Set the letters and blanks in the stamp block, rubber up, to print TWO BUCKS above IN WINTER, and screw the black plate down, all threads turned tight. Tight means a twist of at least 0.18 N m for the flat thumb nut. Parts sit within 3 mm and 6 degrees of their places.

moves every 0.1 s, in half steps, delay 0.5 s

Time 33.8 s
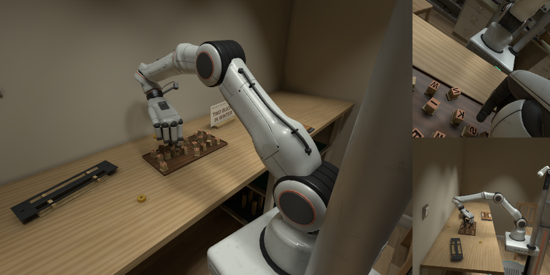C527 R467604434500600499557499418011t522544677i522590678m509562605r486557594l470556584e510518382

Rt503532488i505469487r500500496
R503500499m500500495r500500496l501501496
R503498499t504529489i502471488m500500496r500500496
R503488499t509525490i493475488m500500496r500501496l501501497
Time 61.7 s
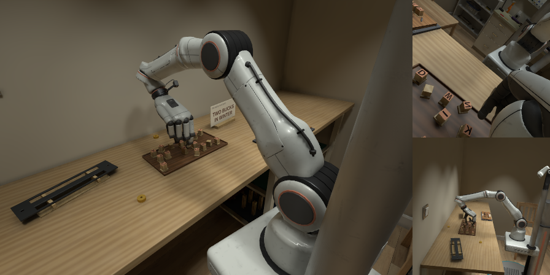C527 R476601435501600499574499432025t522534676i521599678m508562606r486557594l470555585e513512378

hold
R504500501i501500500
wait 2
R506506502500498500500t500502501i499497500
R507514504500496500500t500507501i499492500
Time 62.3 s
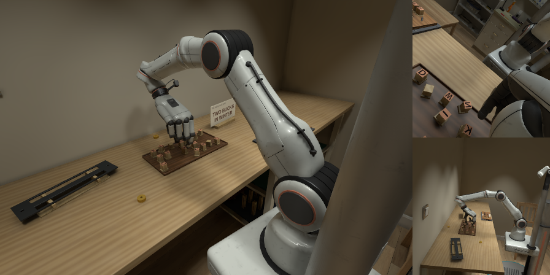C527 R476601435500600499574499432025t522534676i521599678m508562606r486557594l470555585e513512378

R508518502t500511500i500488500
R506518502502498501500t500513500i501488500
R504518501t500508498i500492498m500500499r500500499l500500499
R502518501t499500500i500498500m501500500r499500500l501500500
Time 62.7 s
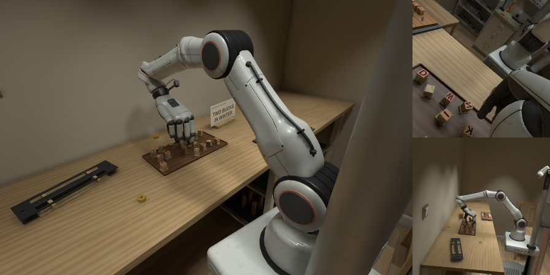C527 R476601436500600499574499432025t522534676i523599678m508562606r486557594l470555585e513512378

R503514499t500499500i500499500
R503508499t501510497i501490497m500500498r500500498l500500498
Rt502523493i503478492m500499495r500500496l500500496
Rt503528490i505473489r500500496l501500496
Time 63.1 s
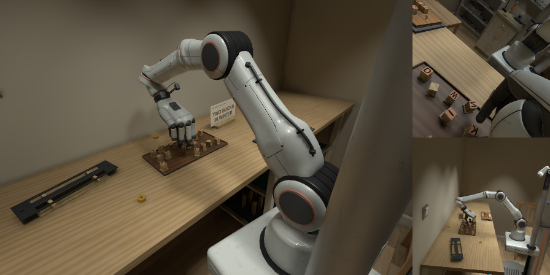C527 R477605437500600500575499434009t522544677i523588679m508562606r486557594l470555585e513513379

Rt502525492i504476491m500500495r500500496l501501496
Rt502523492i503477491m500500495r500500496l501501496
R503488499t502522493i502479492m500500496r500501496
R504474499500498500500t502519494i503481493m500500496r500501496l500501497
